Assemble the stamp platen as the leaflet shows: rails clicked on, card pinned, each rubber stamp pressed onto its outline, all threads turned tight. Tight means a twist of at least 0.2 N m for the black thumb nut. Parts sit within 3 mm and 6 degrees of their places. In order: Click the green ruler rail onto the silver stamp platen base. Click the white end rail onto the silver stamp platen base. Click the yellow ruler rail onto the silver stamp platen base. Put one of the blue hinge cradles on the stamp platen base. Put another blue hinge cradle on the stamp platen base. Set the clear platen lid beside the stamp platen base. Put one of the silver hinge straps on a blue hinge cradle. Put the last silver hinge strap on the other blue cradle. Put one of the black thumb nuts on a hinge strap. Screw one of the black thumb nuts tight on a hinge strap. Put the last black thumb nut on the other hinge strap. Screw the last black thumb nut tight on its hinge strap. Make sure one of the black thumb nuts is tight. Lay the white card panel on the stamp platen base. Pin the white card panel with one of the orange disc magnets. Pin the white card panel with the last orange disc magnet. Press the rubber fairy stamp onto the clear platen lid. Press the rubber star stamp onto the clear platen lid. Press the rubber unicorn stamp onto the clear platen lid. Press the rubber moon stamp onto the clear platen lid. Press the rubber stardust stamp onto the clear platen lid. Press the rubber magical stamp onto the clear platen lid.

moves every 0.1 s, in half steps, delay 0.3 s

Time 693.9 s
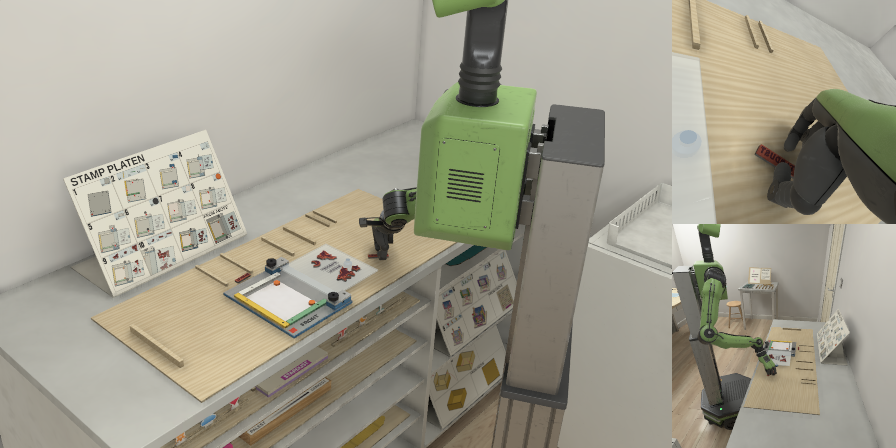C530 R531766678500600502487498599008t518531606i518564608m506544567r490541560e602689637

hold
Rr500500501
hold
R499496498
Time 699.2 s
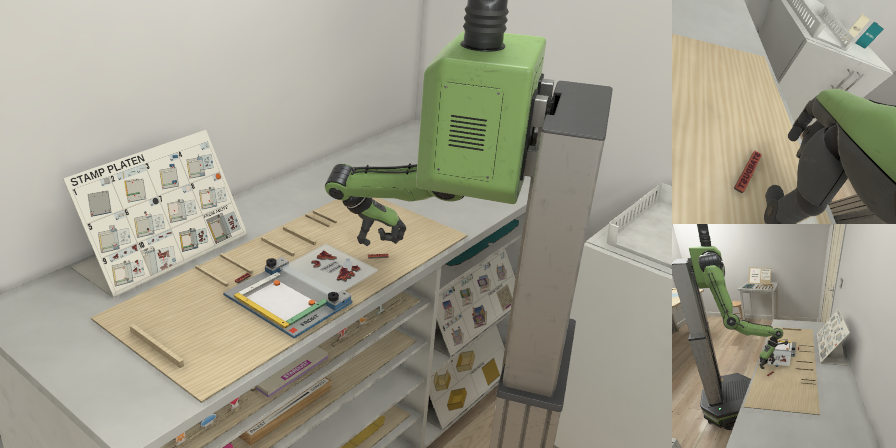C530 R532756673502600505599497514037t515511613i515583614m506544575r490540566e563685627

R493538519497504503500
R497526511496502501500
R499516504
R500514500498500501500
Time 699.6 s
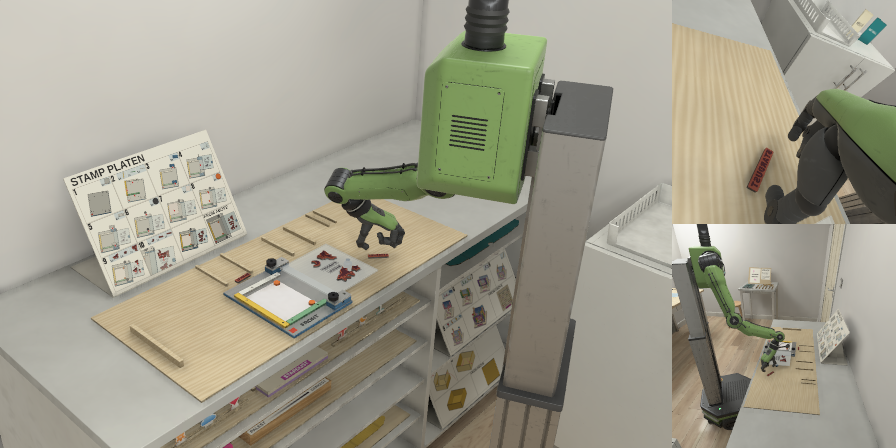C530 R531763676501600503599499512037t515511613i515583614m506544575r490540566e555683629

R500512500498500501500
R500510500498500501500
R500510500498500501500
hold
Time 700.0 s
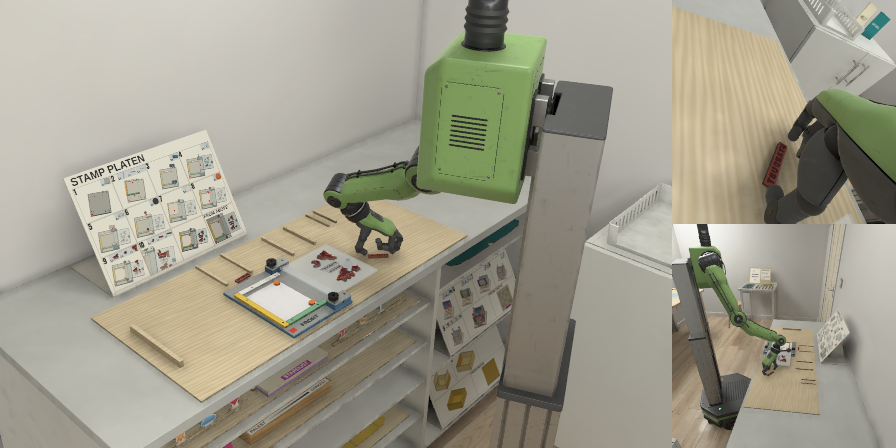C530 R531767677500600501599500511037t515511613i515583614m506544575r490540566e551682630

hold
hold
R502502499t501505494i501495494
R502504499
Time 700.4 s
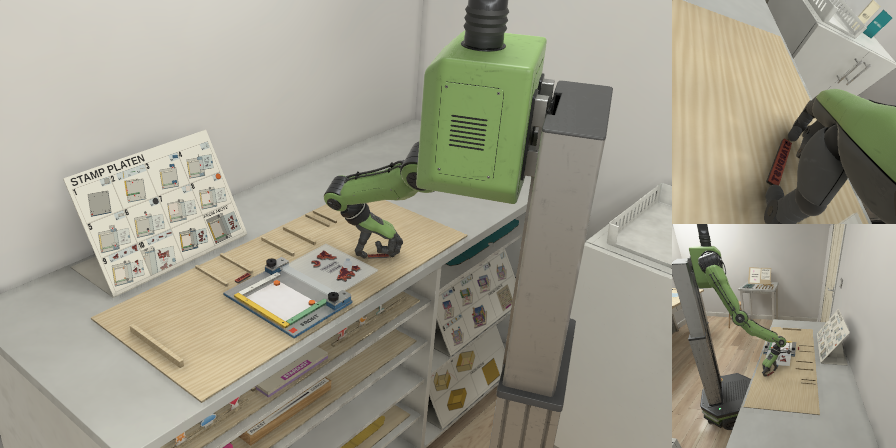C530 R530768677500600500599500511037t515511613i515583614m506544575r490540566e550682630

R500504500t501504495i501495495
R500504500t501504498i501496499
Rt500501500i500501500
R499502498t499503500i500498500m500500499r500500499
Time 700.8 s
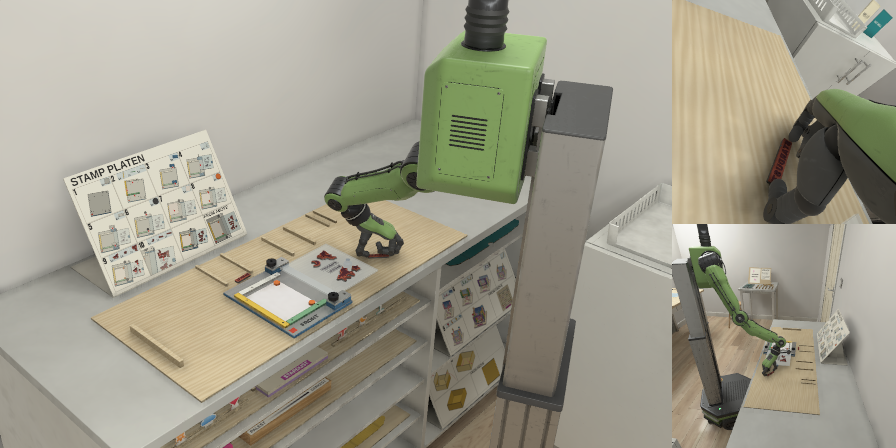C530 R531769677500600500599500511030t516516607i516578608m506544575r490540566e549682630

R500504500t499504499i500496499m500500497r500500497
hold
Rt500505499i501495499m500500497r500500497
Rm500500497r500500497
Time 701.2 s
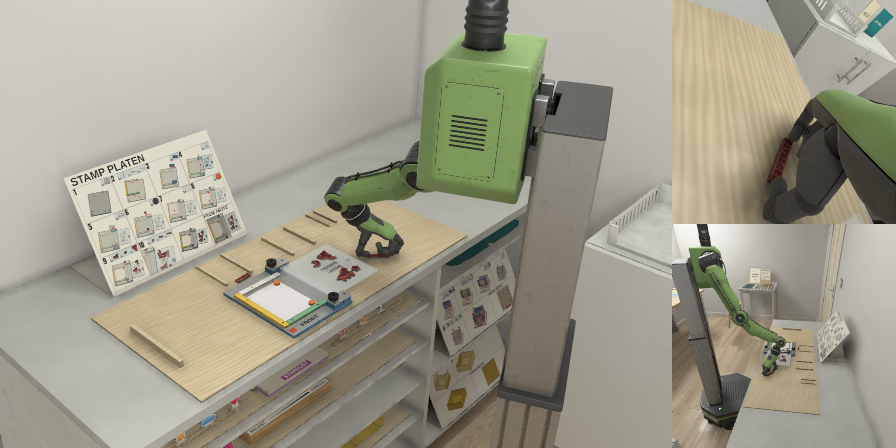C530 R531769677500600500599500511029t516516607i516578608m506544573r490540565e549682630

Rm500500497
Rm500500497r500501498
R500498500
R500478500502498499500t500506499i501493499m500500497r500501498
